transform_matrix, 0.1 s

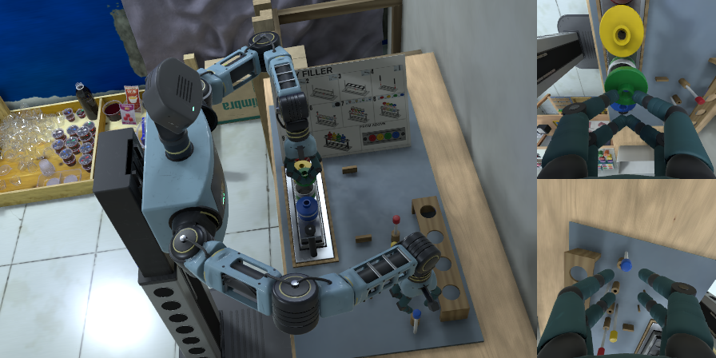R 550 -299 175, 0 0 -100, -97 -25 0, 30, tips 18 -23 131, 19 23 131, -19 24 131, -19 -24 131. L 334 67 244, 1 -26 -97, 100 -1 2, 15, tips 18 14 130, 19 -17 131, -19 -5 127, -19 5 127. Base. Camera 335 -988 1601, -6 62 -79, 99 -8 -14
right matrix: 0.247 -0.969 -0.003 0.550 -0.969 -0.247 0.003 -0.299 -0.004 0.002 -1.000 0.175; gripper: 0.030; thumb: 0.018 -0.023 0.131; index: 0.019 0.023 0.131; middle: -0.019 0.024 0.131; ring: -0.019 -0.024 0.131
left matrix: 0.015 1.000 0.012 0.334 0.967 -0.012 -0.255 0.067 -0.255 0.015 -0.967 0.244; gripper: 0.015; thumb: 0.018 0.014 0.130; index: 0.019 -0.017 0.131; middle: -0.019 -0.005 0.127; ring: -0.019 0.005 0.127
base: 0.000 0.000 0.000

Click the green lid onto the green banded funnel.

right matrix: 0.247 -0.969 -0.003 0.551 -0.969 -0.247 0.002 -0.298 -0.003 0.002 -1.000 0.175
left matrix: 0.013 1.000 0.002 0.329 0.966 -0.012 -0.257 0.066 -0.257 0.005 -0.966 0.232; gripper: 0.000; thumb: 0.018 -0.005 0.121; index: 0.019 0.015 0.114; middle: -0.019 0.014 0.116; ring: -0.019 -0.014 0.116
